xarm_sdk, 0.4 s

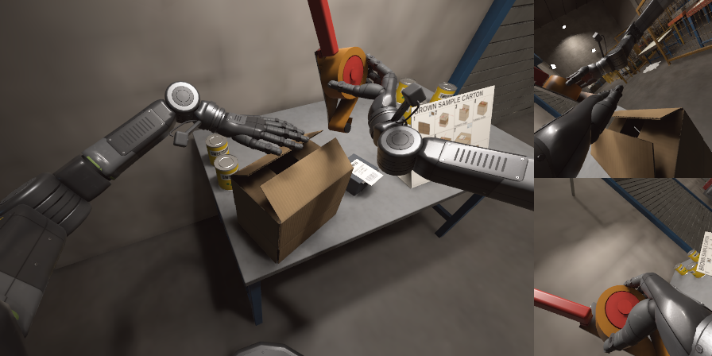R 631 -134 472, 70 71 9, 69 -70 20, 96, tips 14 -12 123, 20 106 124, 4 105 126, -13 102 123, -27 97 106. L 500 48 309, -1 -43 -90, 2 90 -43, 28, tips 55 -104 75, 26 -140 101, 4 -154 102, -18 -145 97, -40 -123 85. Base. Head 5 47. Camera 74 6 707, 68 6 -73, 9 -100 0
right.set_servo_cartesian([630.6, -133.6, 472.1, 66.2, -77.2, 158.8])
right.set_gripper_position(850)
right.move_thumb(14.3, -11.7, 122.7)
right.move_index(20.3, 106.2, 124.0)
right.move_middle(3.9, 104.5, 125.8)
right.move_ring(-13.2, 101.7, 122.6)
right.move_little(-27.4, 97.1, 106.1)
left.set_servo_cartesian([500.0, 48.0, 309.1, -154.5, -0.1, 178.5])
left.set_gripper_position(251)
left.move_thumb(55.0, -103.7, 74.6)
left.move_index(26.1, -140.4, 100.8)
left.move_middle(4.5, -153.7, 102.1)
left.move_ring(-17.8, -145.0, 97.4)
left.move_little(-39.8, -122.6, 85.3)
base.move(0.0, 0.0, 0.0)
head.move(5.1, 47.0)

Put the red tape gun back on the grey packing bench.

right.set_servo_cartesian([630.2, -130.0, 473.3, 65.4, -77.2, 159.5])
right.set_gripper_position(773)
right.move_thumb(14.7, 5.5, 124.6)
right.move_index(18.4, 84.7, 128.9)
right.move_middle(5.7, 84.8, 125.9)
right.move_ring(-12.3, 96.4, 123.6)
right.move_little(-27.6, 98.4, 105.3)
left.set_servo_cartesian([499.3, 50.9, 309.2, -154.3, 0.0, 178.5])
left.set_gripper_position(252)
left.move_thumb(55.1, -103.7, 74.7)
left.move_index(26.3, -143.3, 97.0)
left.move_middle(3.8, -152.8, 102.1)
left.move_ring(-17.7, -144.4, 98.0)
left.move_little(-40.0, -122.3, 85.1)
base.move(2.9, -10.7, 1.5)
